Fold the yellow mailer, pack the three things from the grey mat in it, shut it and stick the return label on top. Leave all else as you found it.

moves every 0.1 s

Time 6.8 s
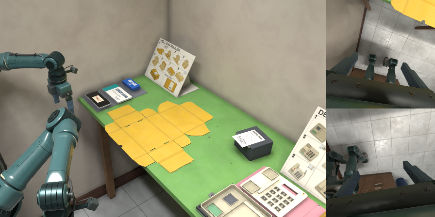C535 R436707383500600500568500427110e424657456 L397700540500600500567500426110e324657556

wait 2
R500499499
R500498498499500500500
R500496497498501499500e503504500
R500494495497501499500e504506500
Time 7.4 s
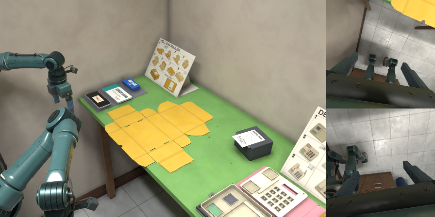C535 R436707382500600498568499426110e424657456 L397700540500600500567500426110e324657556

R501492494497502499500e505506499
R501490493496502499500e506507499
R500489492495502499500e507508499
R500487491494502499500e508510499
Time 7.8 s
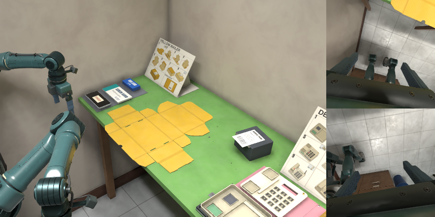C535 R436703380501600493566494425110e427660456 L397700540500600500567500426110e324657556

R500485491494502498500e508511499
R500482490493502498500e509512498
R500480490492502498500e510514498
R500478492490502499500e510516498
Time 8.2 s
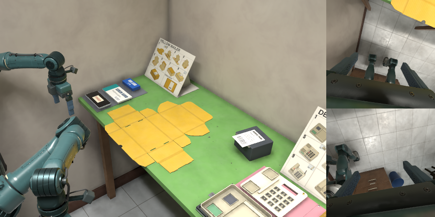C535 R436695375504598482563484424110e430665455 L397701540500600500567500426110e324657556

R499476493489502499500e510517498
R499474495489502499500e511518497
R499471496488501499500e511518496
R499470499486501499500e511521496
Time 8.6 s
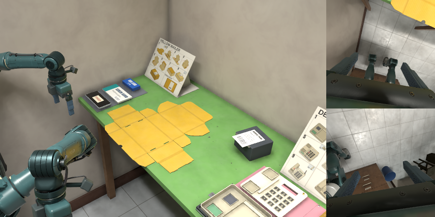C535 R436686373505595468561472426110e435673454 L397700540500600500567500426110e324657556

R500469503485501500500e511523496
R501468507484501500500e511525495
R501467510483500501500e511525493
R501468515482499502500e511528492
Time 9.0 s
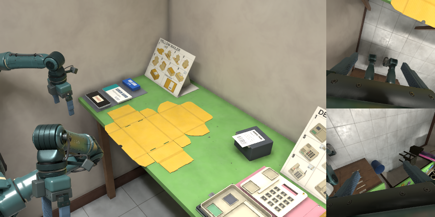C535 R436671376504584445560454435110e439683452 L397701540500600500567500426110e324657556

R501469519480498504500e511528489
R501472522479497507500e511530487
R500477523478494512500e512531481
R499483521479491519500e513533476
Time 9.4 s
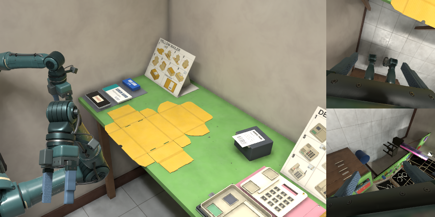C535 R436659385501563423569444454110e444695446 L397700540500600500567500426110e324657556

R497489515481491524500e512530473
R494493508484491527500e511525471
R493496503488492528500e510518469
R492497500490493529500e508517471
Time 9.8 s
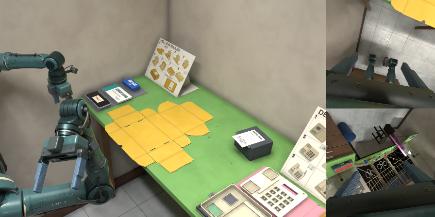C535 R435655389492541409591466477110e449706434 L397700540500600500567500426110e324657556

R491498498491495529500e506514472
R490498498492496530500e505512471
R490497498493496531500e505510468
R490498499494497532500e504509467
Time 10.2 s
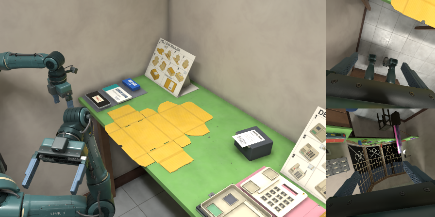C535 R431654388485525404599506486110e451712421 L397700540500600500567500426110e324657556

R490497500494500533500e503509465
R491496501493502534500e501508465
R491496502493503535500e499507464
R491496504493505537500e497506462
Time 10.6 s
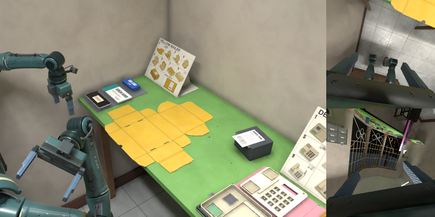C535 R427653389476505403584551482110e451715407 L397700540500600500567500426110e324657556

R492495507491509538500e495504457
R495493511489514539500e492502451
R498492516486520538500e488498446
R500493522484525535500e485492443
